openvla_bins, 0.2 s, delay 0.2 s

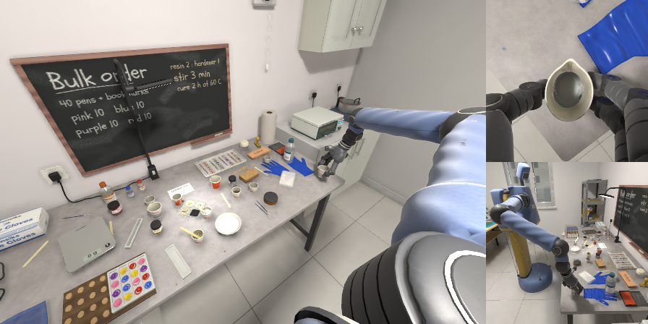R 461 54 1131, -33 74 59, 10 -59 80, 38, tips 0 -31 176, 15 30 178, -15 29 178. Base. Head -34 36. Camera 771, 0 -81 -59

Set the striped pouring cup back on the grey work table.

128 135 133 128 128 128 58 128 128 128 128 128 128 128 128 128 128 128 128 128 128
